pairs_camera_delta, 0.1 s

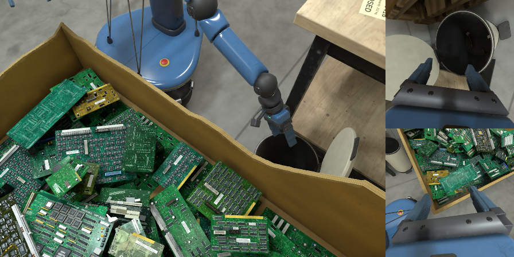R -488 -388 945, 22 92 32, -82 35 -45, 94. L 321 29 1110, 41 75 51, -37 -37 85, 81. Camera 1484, -3 -45 -89

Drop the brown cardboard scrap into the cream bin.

R: position x=+0 y=+0 z=+0 | L: position x=-11 y=-25 z=-26
